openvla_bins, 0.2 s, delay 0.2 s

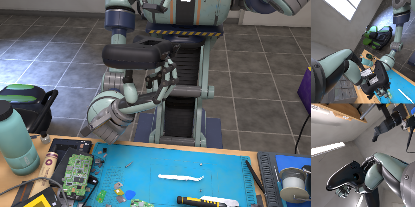R -13 -86 563, 10 -91 -40, 93 23 -29, 57, tips 16 8 125, 24 81 125, 7 81 125, -10 43 56. L -5 -190 522, -7 91 40, 92 22 -33, 13, tips 15 -26 125, 15 -64 125, 6 -45 63, -10 -43 56. Camera 1388, -1 -76 -65

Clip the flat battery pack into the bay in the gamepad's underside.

128 128 128 128 128 128 112 128 128 128 128 128 128 128 128 128 128 128 128 126 143 131 128 126 128 1 128 128 128 128 128 128 128 128 128 128 128 128
